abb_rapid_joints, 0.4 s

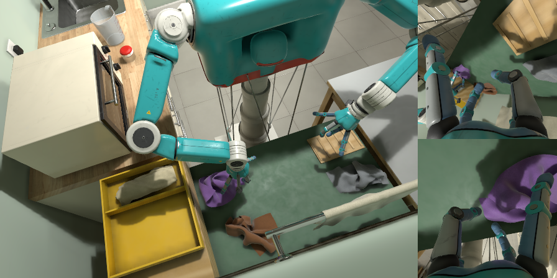R joints 52 44 -87 104 58 -67 -134, 349 -192 826, 0 1 -100, -85 -52 0, 29, tips 0 -23 123, 93 0 111, 0 20 122, -94 0 110. L joints 29 58 -59 119 71 -50 -30, 320 159 905, 2 -57 -82, -8 82 -57, 22, tips 0 18 123, 92 0 112, 0 -17 123, -90 0 114. Torso joints 575. Base. Camera 670 -264 1773, -48 0 -88, 25 96 -14
T_ROB_R: MoveAbsJ [52.1,44.1,-86.9,104.0,57.7,-67.3,-134.3], vmax, fine, tool0;
T_ROB_R: g_MoveTo 29.1;
T_ROB_R: Set_thumb [0.0,-22.8,122.7];
T_ROB_R: Set_index [93.1,0.0,111.4];
T_ROB_R: Set_middle [0.0,19.6,122.3];
T_ROB_R: Set_ring [-94.2,0.0,110.4];
T_ROB_L: MoveAbsJ [29.1,57.7,-59.3,118.8,71.5,-50.5,-30.1], vmax, fine, tool0;
T_ROB_L: g_MoveTo 22.1;
T_ROB_L: Set_thumb [0.0,18.0,122.9];
T_ROB_L: Set_index [92.3,0.0,112.0];
T_ROB_L: Set_middle [0.0,-17.5,123.4];
T_ROB_L: Set_ring [-90.2,0.0,113.7];
Set_torso [574.5];
Set_base [0.0,0.0,0.0];

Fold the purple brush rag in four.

T_ROB_R: MoveAbsJ [51.7,42.0,-89.6,100.4,56.4,-64.2,-142.2], vmax, fine, tool0;
T_ROB_R: g_MoveTo 32.2;
T_ROB_R: Set_thumb [0.0,-23.4,123.2];
T_ROB_R: Set_index [95.9,0.0,108.6];
T_ROB_R: Set_middle [0.0,23.1,123.6];
T_ROB_R: Set_ring [-97.2,0.0,108.4];
T_ROB_L: Set_thumb [0.0,18.6,122.9];
T_ROB_L: Set_index [96.5,0.0,107.7];
T_ROB_L: Set_middle [0.0,-17.4,123.5];
T_ROB_L: Set_ring [-93.6,0.0,110.4];
Set_base [0.3,0.0,0.0];
